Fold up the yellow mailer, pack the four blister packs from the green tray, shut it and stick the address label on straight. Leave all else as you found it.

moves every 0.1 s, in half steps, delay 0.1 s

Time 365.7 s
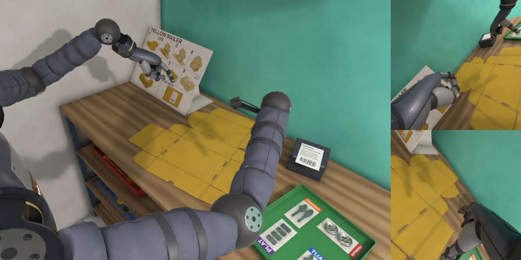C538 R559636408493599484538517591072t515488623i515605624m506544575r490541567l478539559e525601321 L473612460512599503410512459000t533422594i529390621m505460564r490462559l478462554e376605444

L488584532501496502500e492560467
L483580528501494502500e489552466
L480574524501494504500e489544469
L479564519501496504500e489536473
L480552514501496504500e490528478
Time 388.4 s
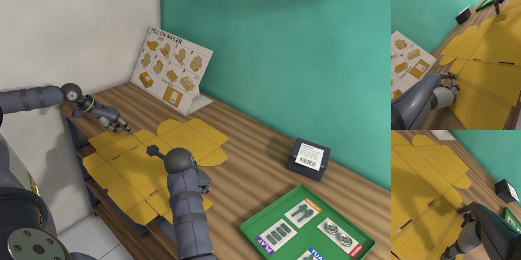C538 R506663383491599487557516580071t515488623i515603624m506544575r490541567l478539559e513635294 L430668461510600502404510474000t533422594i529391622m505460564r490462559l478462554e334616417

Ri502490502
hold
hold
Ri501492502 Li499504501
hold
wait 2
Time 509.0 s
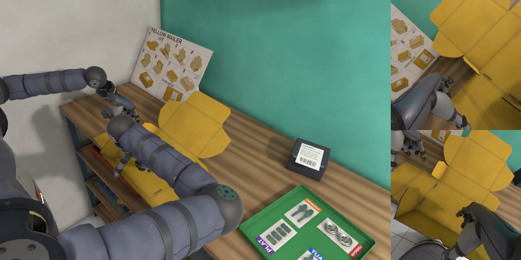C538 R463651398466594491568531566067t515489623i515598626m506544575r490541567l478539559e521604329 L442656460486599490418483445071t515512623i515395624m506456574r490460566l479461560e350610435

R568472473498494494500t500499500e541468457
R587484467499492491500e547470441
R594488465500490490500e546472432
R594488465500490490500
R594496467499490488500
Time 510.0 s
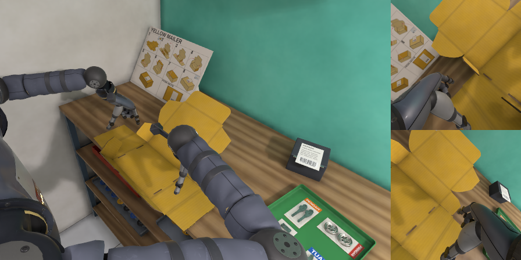C538 R509650385487598487560519578071t515488623i515604624m506544575r490541567l478539559e537595300 L442656460486599490418483445071t515512623i515395624m506456574r490460566l479461560e350610435

R521532495501496494500
R506510498
hold
hold
R500500500
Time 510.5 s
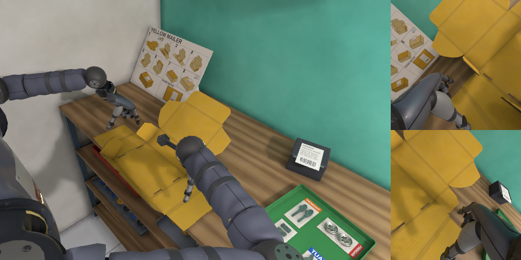C538 R513655384490599486558517579071t515488623i515604624m506544575r490541567l478539559e537598297 L442656460486599490418483445071t515512623i515395624m506456574r490460566l479461560e350610435

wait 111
R497522499e498504504 L498520497
R496540498 L494540495
R496542498 L495542493
R496532498 L497532495
R490518492 L492518488
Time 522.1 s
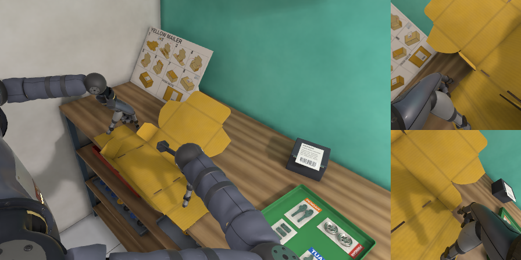C538 R512662384490599486558517579071t515488623i515604624m506544575r490541567l478539559e537600297 L441662459486599490418483445071t515512623i515395624m506456574r490460566l479461560e349612434

R484504487i500502499 L483508482499500503500
R483504485498498501500 L476506480499498503500i501502501
R485504486498496501500 L473504478499496503500i501504502
R485502486498496501500 L473504475497496502500i501505502
R487502487498496501500i501502500 L475504478497496502500i501507503
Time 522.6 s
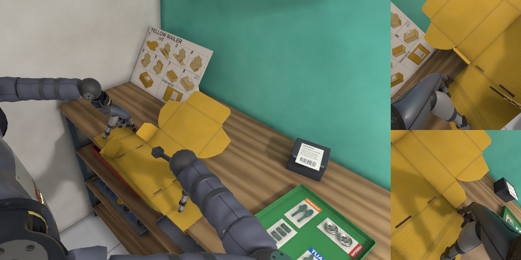C538 R509664381491599487557516581071t515488623i515605624m506544575r490541567l478539559e536602295 L436664454487599491419484444073t515512623i515390622m506456574r490460566l479461560e343606433

R490504492 L484504487i501507503
R496500498 L492502496i501507503
R505480504 L502482506i501507503
R509464506 L507458510
R493474493e504482499 L503432493494496502500i500501500
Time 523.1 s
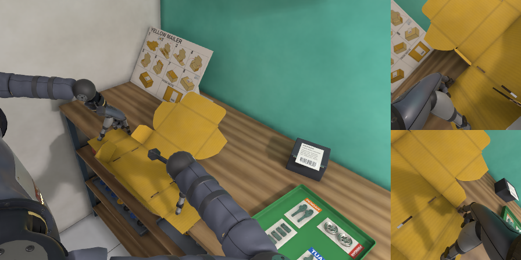C538 R508661380491599486556517581072t515488623i516607623m506544575r490541567l478539559e537600295 L434661453486599490420483443069t515512623i516398625m506456574r490460566l479461560e342603433

R476498475i500499500 L496420469491492501500i499496499
R475514474i499499500 L496422452488492501500
R482522484 L505430443484490499500
R494524495 L515442434483488497500
R497522499 L522456427483488500500i500499500
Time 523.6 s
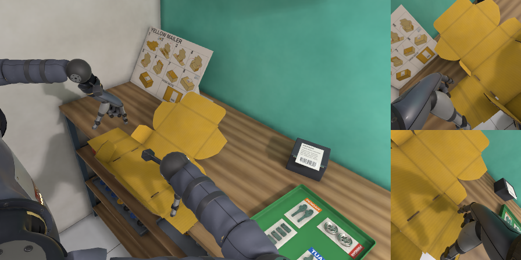C538 R504662376491599486556517581072t515488623i515606623m506544575r490541567l478539559e537601293 L435643444488597481424478439071t515512623i515395624m506456574r490460566l479461560e341596435

R499516498 L530476419486490500500
R501514497i501501500 L535496416487490499500
L536506415487490499500
Ri502500501 L536508415488490501500
L532512420490490500500
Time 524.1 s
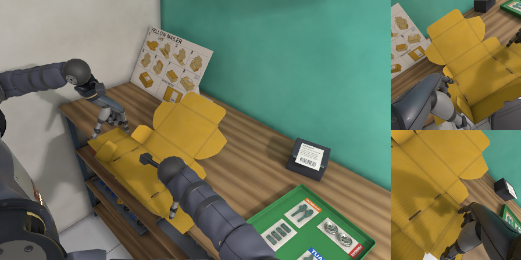C538 R503663376492599488556514582072t515488623i514605624m506544575r490541567l478539559e537603293 L443638419492594467431471434071t515512623i515395624m506456574r490460566l479461560e357613437

Ri503501500 L526522429493492500500
L508550451496496501500
L492576474
L492586491
Ri502502499 L501576502
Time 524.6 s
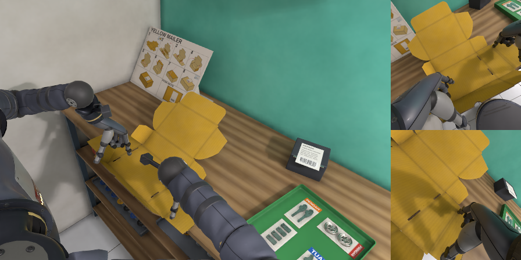C538 R504663376492599488556514581071t515488623i515604624m506544575r490541567l478539559e537603293 L446648405494592462434468432071t515512623i515395624m506456574r490460566l479461560e361622434

L516548516
Ri502503499 L525520526
L526510528
L524514525500498500500
L516526516t502495502
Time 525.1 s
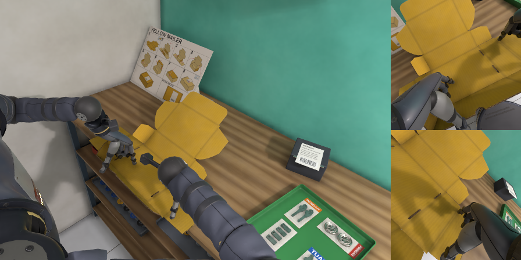C538 R504663376492599488556514581072t515488623i515605624m506544575r490541567l478539559e537603293 L450659408494592462433468433075t514516621i515395624m506456574r490460566l479461560e360625431

L508532509t503492504
Ri503501500 L503530505t504488505
Lt504484506
Ri503499501 L502528503t504482506i501496498
Ri503498501 Lt504481506i501495498
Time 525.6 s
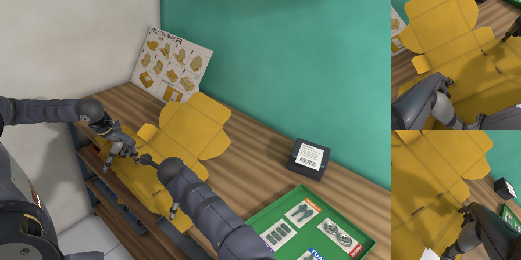C538 R503663375492599488557515581073t515488623i515609622m506544575r490541567l478539559e536603293 L452661410496593464433471432079t514521620i515397625m506456574r490460566l479461560e360626430

Ri504497502 L503524505495500506500t504480506i501495498
L499508503495504506500t503480506
Ri504495502 L496486501496508505500t503479506i500495498
Ri503495502 L495448496498508504500t502479506
L493414493i500497499
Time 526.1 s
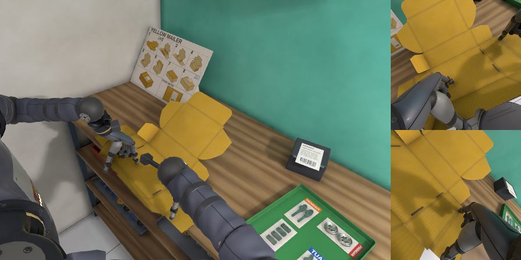C538 R504663376492599488557515581072t515488623i515607623m506544575r490541567l478539559e537603293 L450660410493592463431469435068t516510624i516396624m506456574r490460566l479461560e360625431

L501400502t499500500i500499500
L510408518t498511497
R497506499495500503500 L501442550503506501500t498514496
R497500499i502498501 L480476581507510500500
R497494499495502503500 L467494593510510500500
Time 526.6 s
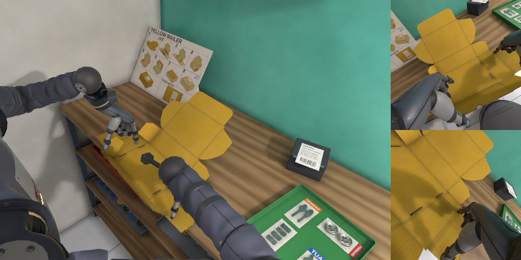C538 R504663376492599488557515581071t515488623i516604624m506544575r490541567l478539559e537602293 L450638417491593465429469437068t516509624i516394624m506456574r490460566l479461560e362615438

R497490499497504502500i501500500 L465498594510512500500t499502500
R500488500498504501500i500501500 L469504594513512501500
R503486501498504501500i498503499 L476514592514512500500
R505486504 L483526592514512500500
R510488508500502500500i498502499 L488540588517512500500
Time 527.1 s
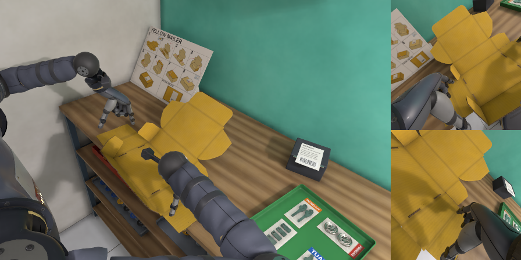C538 R504660376490599486559517579071t515488623i517604625m506544575r490541567l478539559e537601294 L442639440488596475423475442071t515512623i516394624m506456574r490460566l479461560e351606437

R525492519 L495560574517510500500
R536496528e502486511 L504576555516510501500
R532508526 L507578532512508499500
R520520518 L506574515509504499500
R506524505 L502558503
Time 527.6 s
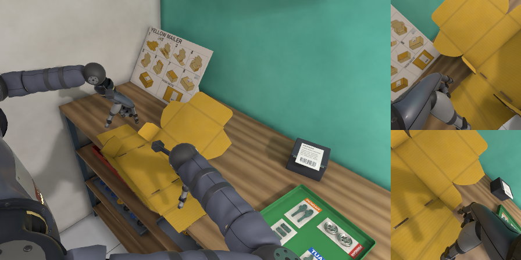C538 R510659381490599486560517578071t515488623i515604624m506544575r490541567l478539559e537599296 L441655458485598489417481447071t515512623i516394624m506456574r490460566l479461560e349609436

R497522499 L498540494
R490514492 L491522487
R485506486 L484508484
R487502487 L480506482498498501500
R490502492500496500500 L478504481498496501500i500504502
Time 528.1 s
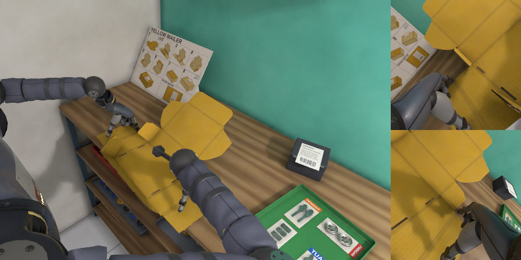C538 R509663381490599487560517578071t515488623i515605624m506544575r490541567l478539559e536602296 L440664457486599491417484447073t515512623i515391622m506456574r490460566l479461560e347610434

R493502497i501502500 L480504482498496501500i500505502
R493502497498496501500i501502499 L480504482499494503500i500506502
R493502497498494501500 L479504483498494504500i501505502
R493502497500494500500 L480504485497496502500
Ri501498501 L486504490i501505502
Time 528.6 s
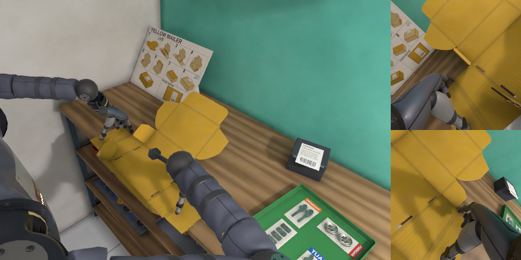C538 R508664379491599486557517580073t515488623i515608623m506544575r490541567l478539559e536602295 L435664453487599491419484443072t515512623i515393623m506456574r490460566l479461560e342604433

Li500506502
hold
Ri501497501 Li500506502
hold
Ri501496501 Li501506502
Ri500496501
hold
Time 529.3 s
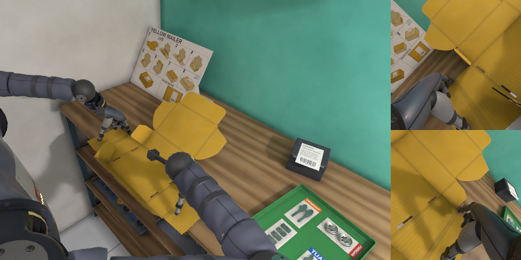C538 R507664379491599487556516581072t515488623i516606623m506544575r490541567l478539559e536602295 L434663452487599491419484443071t515512623i515394624m506456574r490460566l479461560e341602433

Ri500496501
Ri500494502
Ri500492503
Ri501491503
Ri501490503
Ri501491502
Ri500492502
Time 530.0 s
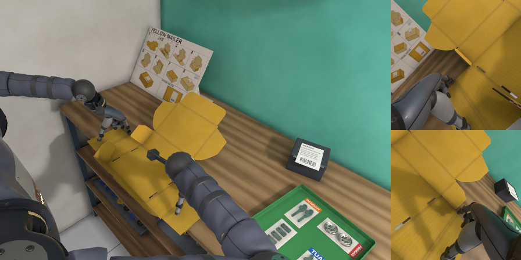C538 R507663379491599487556516581070t515488623i516601625m506544575r490541567l478539559e537602295 L434663452487599491419484443071t515512623i515394624m506456574r490460566l479461560e341602433

Ri500493502 Li500506502
Ri500493502
hold
Ri500494501
Ri500496501
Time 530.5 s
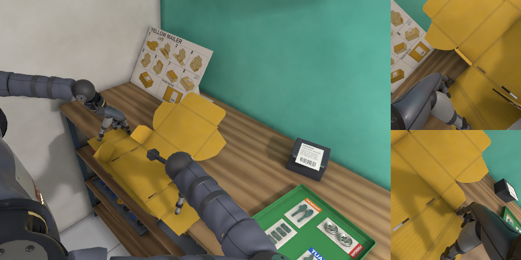C538 R507663379491599487556515581068t515488623i515598626m506544575r490541567l478539559e537602295 L434664452487599491419484443071t515512623i515394624m506456574r490460566l479461560e341602433

R501500497i500497500 L499502498
R506478498497502502500i500498500 L505480507
R514458500500502500500i500499500 L510456515498502504500
R511458495513500498500i500507499 L508442504495500503500i500499500
R501474487528498498500i500509498 L500442483492498503500i500495499
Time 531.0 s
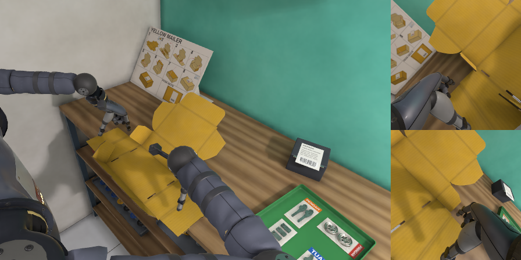C538 R509658379491599488557515581067t515488623i515596626m506544575r490541567l478539559e537600294 L435658454486598490419482443068t515512623i515400625m506456574r490460566l479461560e342602434

R495484482537496497500i500508498e503510430 L496442469491496504500
R494486480538494496500 L496442466491494504500i500497499
R495490482539494497500 L500452464486492505500
R496490483538496498500 L505460461483492507500i500499500
R496490483537496497500 L511464456482492510500
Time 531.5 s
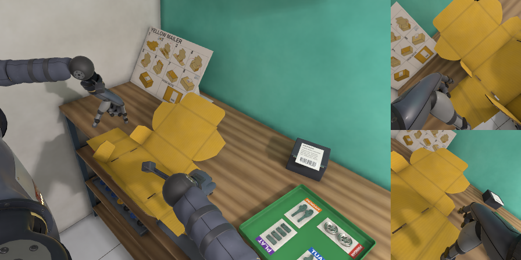C538 R508653376494597522553485583072t515488623i515606624m506544575r490541567l478539559e537603276 L434643445483596479423474441071t515512623i515394624m506456574r490460566l479461560e343598436

R496490483538494496500 L514468454482492510500
R496490483539494497500 L518472452482492510500
R496490483539496497500 L521478452482492510500
R493492483539496497500 L527488450482492510500
R489494481538496496500 L534498450484492509500e560526513
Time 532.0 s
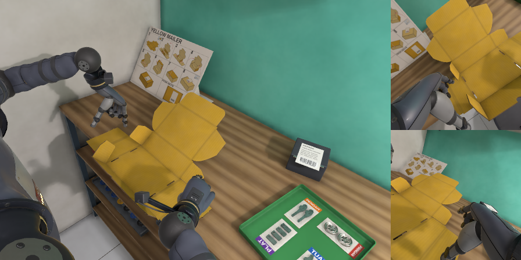C538 R507650373495584554549455575072t515488623i515606624m506544575r490541567l478539559e531610257 L439635432478590462431458441071t515512623i515395624m506456574r490460566l479461560e355607439

R470498467538494496500e454534437 L538502450484492509500e556508515
R450500455539494497500e446534435 L537502451484492509500e552498515
R438500448538496498500 L534502450487492509500e552500513
R436500449537496497500 L534504450487492509500e550498512
R432500457537496497500 L533510456486492507500e547494509
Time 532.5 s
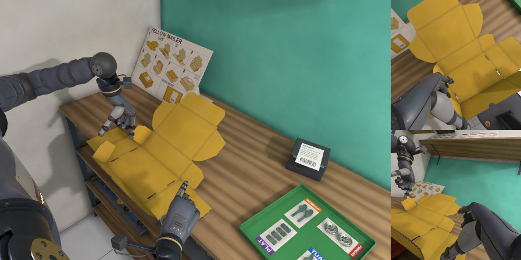C538 R494648362495558581543428555072t515488623i515606624m506544575r490541567l478539559e516619237 L449635416473581447440443443071t515512623i515395624m506456574r490460566l479461560e373610443

R426502470535496498500 L532516466485492510500e539498507
R415504500526496499500 L523534484485496513500e529512500
R409504530516496499500 L517552503483498514500e520520494
R411500558509498499500 L512562514483500514500
R422498570 L512560514486500515500
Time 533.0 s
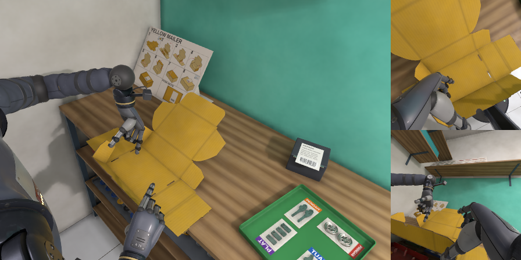C538 R473648363493541591540418540072t515488623i515606624m506544575r490541567l478539559e507631239 L455644412467569436449430450071t515512623i515395624m506456574r490460566l479461560e380612443

R453498549 L507540507491500508500
R485500517
hold
L499498498
hold
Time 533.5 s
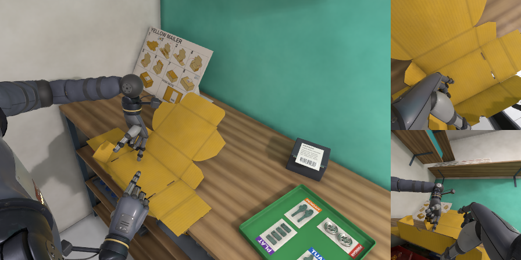C538 R465647371493540591540417540072t515488623i515606624m506544575r490541567l478539559e500643249 L456650413464564432453425454071t515512623i515395624m506456574r490460566l479461560e382615442

hold
hold
L500498500
hold
hold
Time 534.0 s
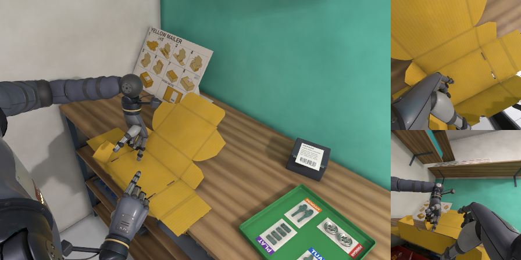C538 R465647371493540591540417540072t515488623i515606624m506544575r490541567l478539559e500643249 L456650413464564432453425454071t515512623i515395624m506456574r490460566l479461560e382615442

L498500501
hold
R499500506 L499504498
R500500522 L499516498
R501500533500502500500 L500526500
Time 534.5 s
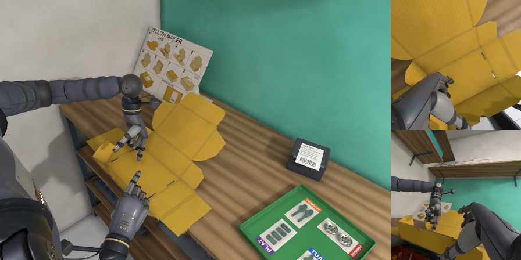C538 R465647372493541591540417540072t515488623i515606624m506544575r490541567l478539559e500643249 L456651413464564432453425454071t515512623i515395624m506456574r490460566l479461560e382615442

R502500538 L498528501499502503500
R506492534497502502500 L498522501
R516482528493502505500 L499516498
R522478526487504509500 L497514495498500501500i500495498
R526484528480506514500 Li500493498
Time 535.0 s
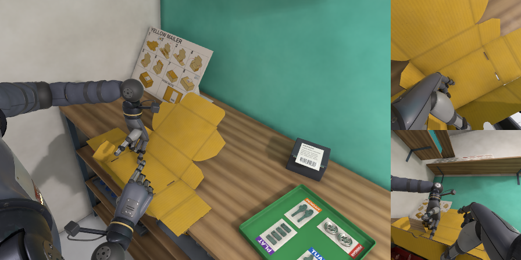C538 R468645381494543590543420542072t515488623i515606624m506544575r490541567l478539559e498647257 L456655414464565434452426453068t515512623i515400625m506456574r490460566l479461560e382616441

R528490530475506517500 Li500492497
R528494530472506519500e536490548 Li500490497
R530498530472506519500e540488555 Li501490496
R530502530471506518500t499503501e536486553 Li501489496
R524504525476506514500e527488542 L492512496498500501500i501488496
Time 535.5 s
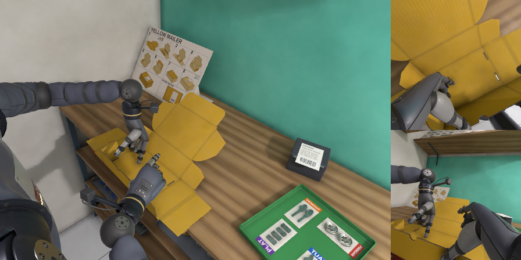C538 R475644388489562578557440556075t516485622i515606624m506544575r490541567l478539559e505646267 L456655414465566434451427453069t515512623i515400625m506456574r490460566l479461560e381616441

R512502514 L490514492505500494500i501487495
Rt499506502 L487518487512500489500i501486495
R503500501500500500500 L485520486515500487500
Rt499507502 L487522487514500485500i501486495
Rt499507502 L488522489514500485500i501487494
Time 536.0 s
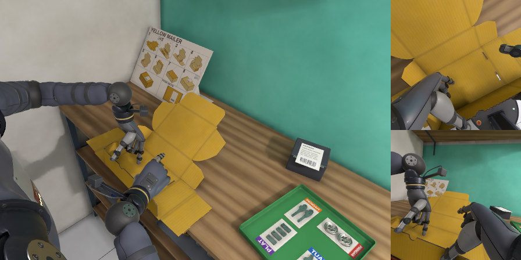C538 R477645390488568573561447559074t515485622i515606624m506544575r490541567l478539559e508644273 L454656412473578443443439444070t515512623i515397625m506456574r490460566l479461560e375615441

L489524491513500487500i501487494
R502502503t500506502 L489524491513500487500i501488495
L489524491513500487500
L490524492514500485500
Rt500503501 L492526496512500489500i500494497
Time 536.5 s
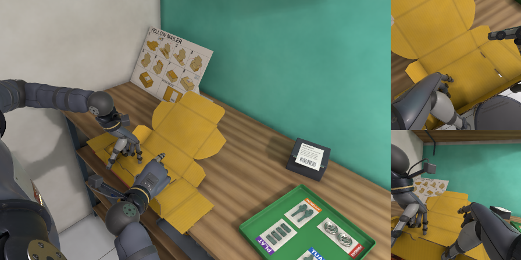C538 R477645390488568573561447559069t515491624i515606624m506544575r490541567l478539559e509644273 L452660410490591459433463435075t515512623i516387620m506456574r490460566l479461560e363614439

L495528496505500494500i499500499
R504504495498500501500t500501500 L496528498502500499500i499503501
R511508480497500502500t501500500 Li499506502
R519512468497502502500t501497499 Li499510504
R523514460497502502500t501496499 L497522499i499513505
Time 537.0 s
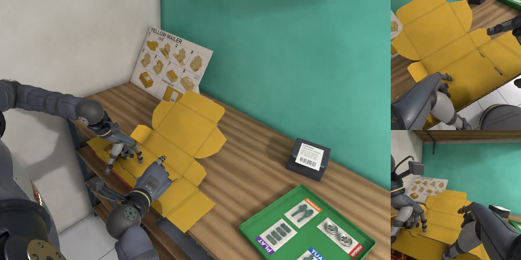C538 R478645387487568572561448560068t515492624i515606624m506544575r490541567l478539559e509643270 L452661410497594465431472433076t515513623i516387620m506456574r490460566l479461560e360614438

R526516456t500497499e514474442 Li500515505
R526514456 Li500517506
R523512463t500499500 Li500520506
hold
R503502498 Lt501497501
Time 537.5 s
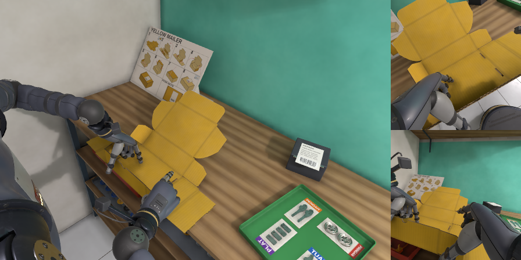C538 R484649375487569571562449560072t515487623i515606624m506544575r490541567l478539559e511637254 L453661410497594466431473433075t515513623i516391622m506456574r490460566l479461560e360614438

hold
Lt500497501
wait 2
R502502503 Li499518504
hold
Lt499497500
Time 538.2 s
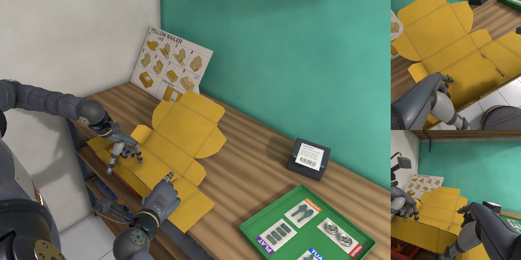C538 R484649375487569571562449560072t515488623i515606624m506544575r490541567l478539559e511637255 L453661410497594466431473433073t516513623i516391622m506456574r490460566l479461560e360614438

R501500504
hold
hold
Lt500498500i499517504
Lt500497501
hold
